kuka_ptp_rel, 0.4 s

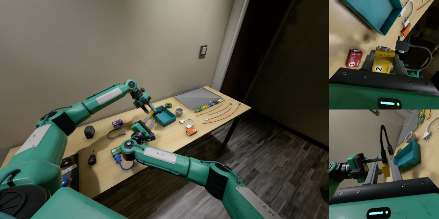R joints 55 -19 -88 78 -37 -95 135, 570 268 160, 100 -1 0, 0 -64 -77, 30. L joints 67 53 -61 80 112 -81 22, 658 305 139, 0 -64 -77, 0 -77 64, 44. Torso joints 592. Camera 138 33 597, 75 27 -60, 34 -94 0

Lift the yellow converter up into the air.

R: PTP_REL {A1 0.11, A2 -0.05, A3 0.18, A4 -0.49, A5 0.08, A6 0.44, A7 0.13}
L: GRIP(31.3)
